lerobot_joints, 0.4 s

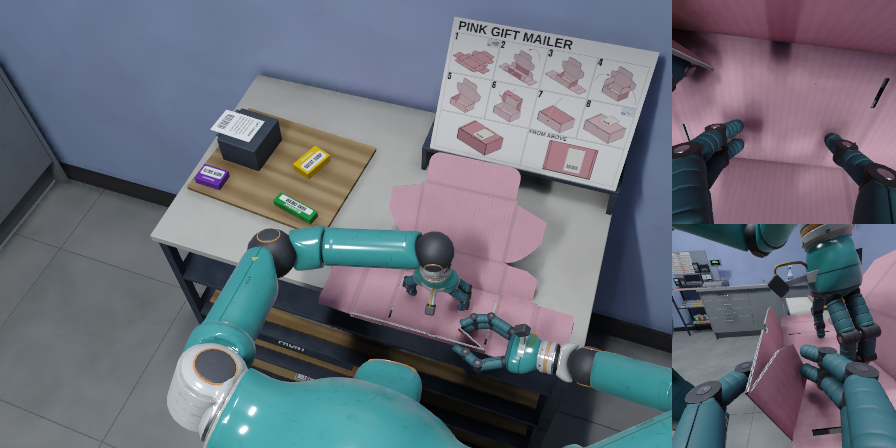R joints 73 66 -106 103 27 40 123, 379 -76 899, 3 98 -20, 100 -3 0, 35, tips 0 -27 146, 12 26 147, -12 25 147. L joints 75 28 -66 93 61 -90 -9, 469 5 870, 19 -1 -98, -8 100 -3, 88, tips 0 54 146, 12 -52 147, -12 -52 147. Torso joints 485. Base. Camera -259 -159 2129, 53 28 -80, 37 -93 -8
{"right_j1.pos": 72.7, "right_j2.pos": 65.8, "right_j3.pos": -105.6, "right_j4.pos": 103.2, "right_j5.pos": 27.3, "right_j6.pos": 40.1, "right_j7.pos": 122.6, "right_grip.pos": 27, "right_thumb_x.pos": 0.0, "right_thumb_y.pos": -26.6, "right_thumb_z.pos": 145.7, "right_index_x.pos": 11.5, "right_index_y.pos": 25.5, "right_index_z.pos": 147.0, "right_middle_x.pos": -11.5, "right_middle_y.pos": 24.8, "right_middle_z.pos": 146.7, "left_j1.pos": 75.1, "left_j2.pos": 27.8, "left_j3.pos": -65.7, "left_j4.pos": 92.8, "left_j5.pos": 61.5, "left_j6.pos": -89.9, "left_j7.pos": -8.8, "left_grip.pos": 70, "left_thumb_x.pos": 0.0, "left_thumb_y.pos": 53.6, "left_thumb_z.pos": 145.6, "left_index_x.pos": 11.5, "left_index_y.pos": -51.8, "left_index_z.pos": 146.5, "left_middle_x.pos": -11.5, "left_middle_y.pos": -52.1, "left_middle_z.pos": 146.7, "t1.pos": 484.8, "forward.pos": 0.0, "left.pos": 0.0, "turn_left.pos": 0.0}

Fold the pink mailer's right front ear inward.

{"right_j1.pos": 73.2, "right_j2.pos": 72.9, "right_j3.pos": -110.5, "right_j4.pos": 99.6, "right_j5.pos": 24.5, "right_j6.pos": 50.8, "right_j7.pos": 123.3, "right_grip.pos": 26, "right_thumb_x.pos": 0.0, "right_thumb_y.pos": -26.1, "right_thumb_z.pos": 145.6, "right_index_x.pos": 11.5, "right_index_y.pos": 25.5, "right_index_z.pos": 146.6, "right_middle_x.pos": -11.5, "right_middle_y.pos": 24.6, "right_middle_z.pos": 146.7, "left_j1.pos": 74.4, "left_j2.pos": 27.9, "left_j3.pos": -66.2, "left_j4.pos": 92.6, "left_j5.pos": 61.1, "left_j6.pos": -89.3, "left_j7.pos": -8.9, "left_grip.pos": 58, "left_thumb_x.pos": 0.0, "left_thumb_y.pos": 49.6, "left_thumb_z.pos": 146.2, "left_index_x.pos": 11.5, "left_index_y.pos": -43.4, "left_index_z.pos": 147.0, "left_middle_x.pos": -11.5, "left_middle_y.pos": -52.7, "left_middle_z.pos": 146.7, "t1.pos": 484.5, "forward.pos": 0.0, "left.pos": 0.2, "turn_left.pos": 0.0}
